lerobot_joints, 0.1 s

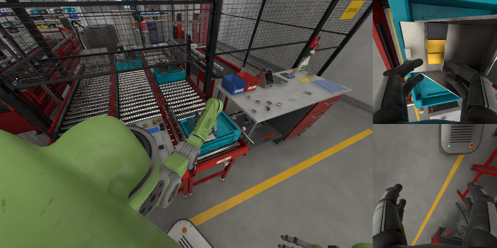R joints 19 -38 63 92 108 162 -2, 354 -292 171, 0 0 -100, 0 100 0, 126, tips 18 -74 147, 18 74 147, -18 74 147, -18 -74 147. L joints 13 20 38 51 134 119 10, 634 345 182, 18 13 -98, 42 89 19, 49, tips 18 33 147, 18 -32 147, -18 -32 146, -18 32 146. Torso joints 796. Base. Head 43 46. Camera 93 56 844, 51 48 -72, 68 -73 0
{"right_j1.pos": 19.3, "right_j2.pos": -38.0, "right_j3.pos": 63.4, "right_j4.pos": 92.2, "right_j5.pos": 107.5, "right_j6.pos": 162.1, "right_j7.pos": -1.7, "right_grip.pos": 100, "right_thumb_x.pos": 18.4, "right_thumb_y.pos": -73.8, "right_thumb_z.pos": 146.7, "right_index_x.pos": 18.4, "right_index_y.pos": 73.6, "right_index_z.pos": 146.7, "right_middle_x.pos": -18.4, "right_middle_y.pos": 73.6, "right_middle_z.pos": 146.7, "right_ring_x.pos": -18.4, "right_ring_y.pos": -73.6, "right_ring_z.pos": 146.7, "left_j1.pos": 12.8, "left_j2.pos": 19.9, "left_j3.pos": 38.0, "left_j4.pos": 50.8, "left_j5.pos": 134.5, "left_j6.pos": 119.4, "left_j7.pos": 9.7, "left_grip.pos": 39, "left_thumb_x.pos": 18.2, "left_thumb_y.pos": 32.8, "left_thumb_z.pos": 146.5, "left_index_x.pos": 18.4, "left_index_y.pos": -31.9, "left_index_z.pos": 146.9, "left_middle_x.pos": -18.4, "left_middle_y.pos": -31.8, "left_middle_z.pos": 146.4, "left_ring_x.pos": -18.4, "left_ring_y.pos": 31.7, "left_ring_z.pos": 146.5, "t1.pos": 796.2, "forward.pos": 0.0, "left.pos": 0.0, "turn_left.pos": 0.0, "pan.pos": 43.0, "tilt.pos": 45.8}

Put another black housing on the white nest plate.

{"right_j1.pos": 19.3, "right_j2.pos": -38.1, "right_j3.pos": 63.4, "right_j4.pos": 92.3, "right_j5.pos": 107.5, "right_j6.pos": 162.1, "right_j7.pos": -1.8, "right_grip.pos": 100, "right_thumb_x.pos": 18.4, "right_thumb_y.pos": -73.8, "right_thumb_z.pos": 146.7, "right_index_x.pos": 18.4, "right_index_y.pos": 73.6, "right_index_z.pos": 146.7, "right_middle_x.pos": -18.4, "right_middle_y.pos": 73.6, "right_middle_z.pos": 146.7, "right_ring_x.pos": -18.4, "right_ring_y.pos": -73.6, "right_ring_z.pos": 146.7, "left_j1.pos": 13.8, "left_j2.pos": 17.6, "left_j3.pos": 43.6, "left_j4.pos": 51.3, "left_j5.pos": 132.0, "left_j6.pos": 125.2, "left_j7.pos": 0.5, "left_grip.pos": 38, "left_thumb_x.pos": 18.2, "left_thumb_y.pos": 31.8, "left_thumb_z.pos": 146.5, "left_index_x.pos": 18.4, "left_index_y.pos": -32.2, "left_index_z.pos": 146.9, "left_middle_x.pos": -18.4, "left_middle_y.pos": -32.0, "left_middle_z.pos": 146.4, "left_ring_x.pos": -18.4, "left_ring_y.pos": 31.9, "left_ring_z.pos": 146.5, "t1.pos": 796.1, "forward.pos": 0.0, "left.pos": 0.1, "turn_left.pos": 0.0, "pan.pos": 43.0, "tilt.pos": 45.8}
